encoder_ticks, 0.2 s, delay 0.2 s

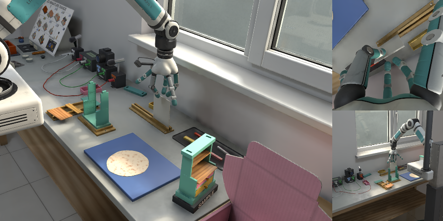R joints -2 43 89 0 48 0, 657 27 922, 0 0 -100, 100 5 0, 26, tips 0 -21 146, 113 -37 129, 12 17 147, -12 17 147, -113 -36 129. Torso joints 714. Base. Camera -51 -873 1461, 56 68 -47, 80 -60 7
2020,2533,3062,2047,2596,2047,26,0,-21,146,113,-37,129,12,17,147,-12,17,147,-113,-36,129,714,0,0,2048

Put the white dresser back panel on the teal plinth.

2020,2552,3062,2047,2577,2046,26,0,-20,146,113,-36,128,12,17,147,-12,17,147,-113,-36,129,714,0,0,2048
